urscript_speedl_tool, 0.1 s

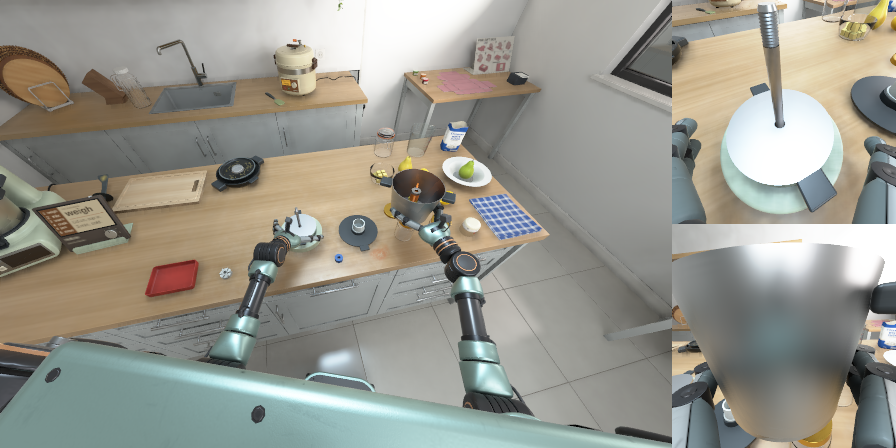R 254 536 491, -32 0 95, 95 0 32, 126, tips 0 -74 145, 12 70 147, -12 67 147. L -144 694 511, 19 57 80, 96 7 -28, 126, tips 0 92 134, 12 -93 134, -12 -93 134. Base. Head 8 52. Camera 763, 0 79 61, 100 0 0

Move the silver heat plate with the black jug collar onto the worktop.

speedl(in_tool([0.000, 0.000, 0.000, 0.00, 0.00, 0.00]), a=5) # right
rq_move(31) # right
set_thumb([0.000, 0.000, 0.000]) # right
set_index([0.000, 0.000, 0.000]) # right
set_middle([0.000, 0.000, 0.000]) # right
speedl(in_tool([0.001, -0.001, 0.108, 0.00, 0.00, 0.00]), a=5) # left
rq_move(0) # left
set_thumb([0.000, -0.079, 0.046]) # left
set_index([0.000, 0.030, 0.018]) # left
set_middle([0.000, 0.030, 0.018]) # left
set_base([0.000, 0.000, 0.00])
set_head([0.00, 0.00])
